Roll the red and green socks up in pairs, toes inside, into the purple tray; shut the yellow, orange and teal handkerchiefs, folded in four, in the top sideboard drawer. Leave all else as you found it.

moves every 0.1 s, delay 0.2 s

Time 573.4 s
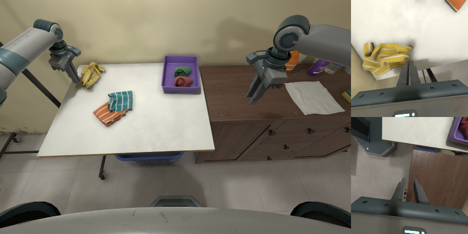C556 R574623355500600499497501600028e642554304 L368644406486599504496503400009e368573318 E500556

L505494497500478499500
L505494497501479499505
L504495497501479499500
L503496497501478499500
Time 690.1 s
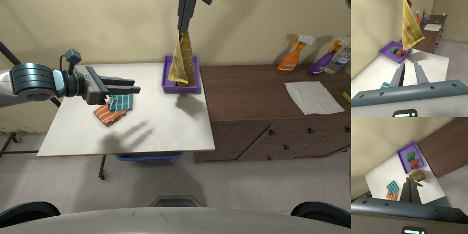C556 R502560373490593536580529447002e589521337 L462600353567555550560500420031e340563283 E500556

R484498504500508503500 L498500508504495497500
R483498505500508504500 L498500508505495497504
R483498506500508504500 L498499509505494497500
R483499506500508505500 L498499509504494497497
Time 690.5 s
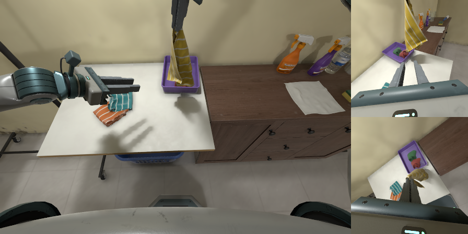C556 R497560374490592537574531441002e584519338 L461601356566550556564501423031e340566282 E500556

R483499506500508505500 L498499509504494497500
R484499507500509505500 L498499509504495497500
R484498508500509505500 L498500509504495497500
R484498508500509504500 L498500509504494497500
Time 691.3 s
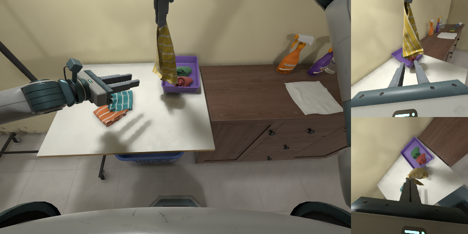C556 R484560380489592538557537427002e572520341 L459601363561539569574503433032e342575280 E500556

R487499511500510505500 L497499509504494497497
R487499512500510505500 L497500508504494497500
R488499512500510505500 L498499509504494497500
R489499513500510506500 L498500509504494497500
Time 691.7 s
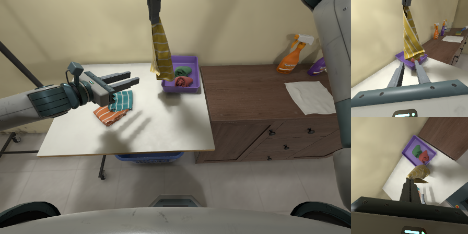C556 R479560385488591539545540420002e567521341 L458601366558534574578503438033e343580280 E500556

R489500514500509506500 L497499509505494497500
R490500515500509505500 L497499508505494497500
R490500515499509505500 L497499508505495496500
R491500515499509505500e485501501 L497500508504495496505
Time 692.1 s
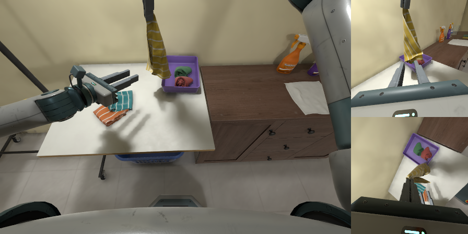C556 R475560390487591540533542415002e563522342 L456601370553528580583503444033e344585279 E500556

R492500516500509505500 L497500509504495497500
R493500516500509505500 L498499508504494497500
R493501516500508505500 L498499509504494497497
R494501517500508504500 L497499508504494497500e508515501
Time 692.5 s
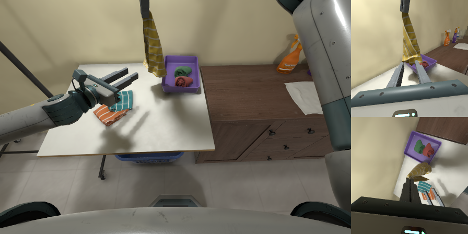C556 R471560396486591540521542412002e558522342 L455601373550522584586502449038e347591278 E500556

R494501517500508504500 L497499508504494497500e507515500
R495501516500508504500 L497499508504494497500e508515500
R496501514500507504500 L498499507504495497500
R498500510500505503500 L499499505503497498500
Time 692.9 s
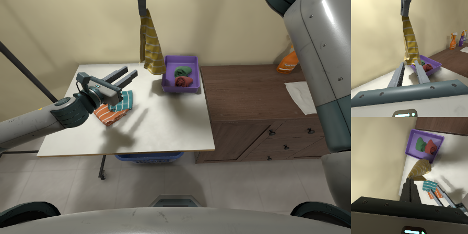C556 R469561402486590541510542410002e554523342 L454602376544516588589501455035e349596278 E500556

R500499506501503502500 L499499502502498499500
R501499502501502501500 L500499500
R501499499
hold
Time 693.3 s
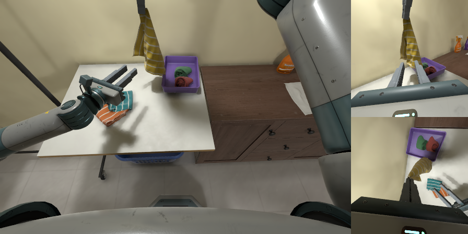C556 R468562406485590542504543410002e552524343 L453602378541512590591500459035e351600278 E500556

hold
hold
hold
hold
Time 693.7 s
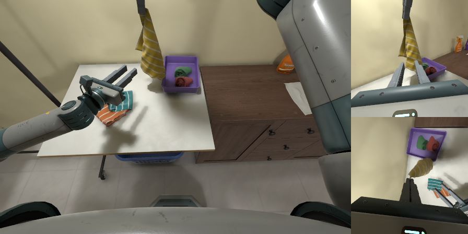C556 R468562406485590542503543410002e552524343 L453602378541512590591500459035e351600278 E500556

hold
hold
hold
hold
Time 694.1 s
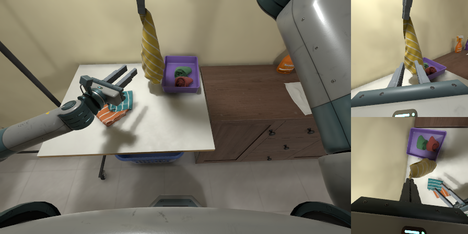C556 R468562406485590542503543410002e552524343 L453602378541512590591500459035e351600278 E500556

hold
hold
hold
hold
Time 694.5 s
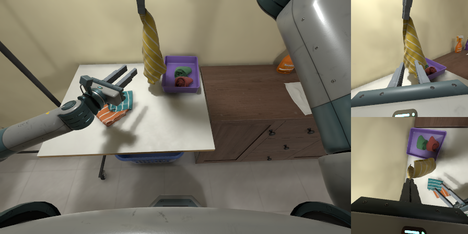C556 R468562406485590542503543410002e552524343 L453602378541512590591500459035e351600278 E500556

hold
hold
hold
hold
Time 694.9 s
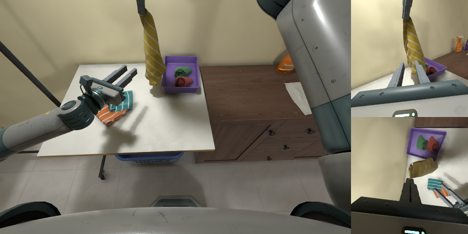C556 R468562406485590542503543410002e552524343 L453602378541512590591500459035e351600278 E500556

hold
hold
hold
hold
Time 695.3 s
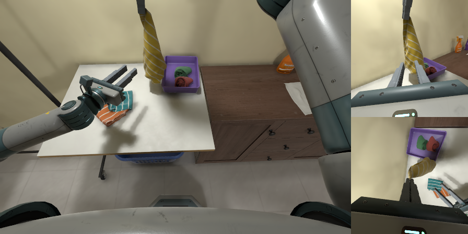C556 R468562406485590542503543410002e552524343 L453602378541512590591500459035e351600278 E500556

hold
hold
hold
hold
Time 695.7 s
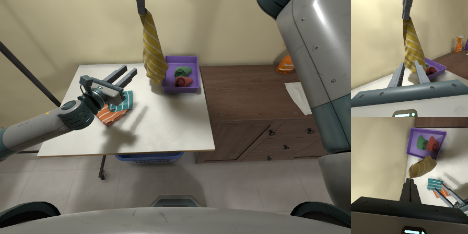C556 R468562406485590542503543410002e552524343 L453602378541512590591500459035e351600278 E500556

hold
hold
hold
hold
